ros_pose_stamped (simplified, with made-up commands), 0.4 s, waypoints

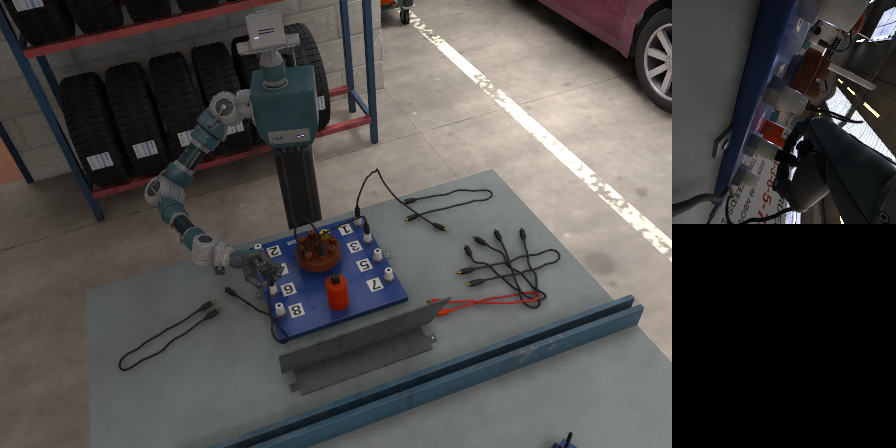R 605 -43 58, 81 52 -26, -53 85 4, 3, tips 18 36 105, 20 64 108, 6 45 63, -10 43 56, -22 41 51. Base. Camera 1705 208 1283, -73 -3 -68, 4 100 -9
pose: {position: {x: 0.6049, y: -0.0433, z: 0.0580}, orientation: {x: -0.209, y: 0.765, z: 0.183, w: 0.582}}
gripper: {position: 0.0030}
thumb: {thumb_x: 0.0184, thumb_y: 0.0365, thumb_z: 0.1051}
index: {index_x: 0.0204, index_y: 0.0635, index_z: 0.1078}
middle: {middle_x: 0.0060, middle_y: 0.0453, middle_z: 0.0629}
ring: {ring_x: -0.0102, ring_y: 0.0429, ring_z: 0.0563}
little: {little_x: -0.0218, little_y: 0.0414, little_z: 0.0514}
base: {forward: 0.0000, left: 0.0000, turn_left: 0.000}

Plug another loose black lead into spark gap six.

pose: {position: {x: 0.6052, y: -0.0438, z: 0.0567}, orientation: {x: -0.210, y: 0.764, z: 0.182, w: 0.582}}
gripper: {position: 0.0097}
thumb: {thumb_x: 0.0183, thumb_y: 0.0317, thumb_z: 0.1053}
index: {index_x: 0.0211, index_y: 0.0685, index_z: 0.1075}
middle: {middle_x: 0.0060, middle_y: 0.0445, middle_z: 0.0636}
ring: {ring_x: -0.0105, ring_y: 0.0424, ring_z: 0.0559}
little: {little_x: -0.0214, little_y: 0.0414, little_z: 0.0513}
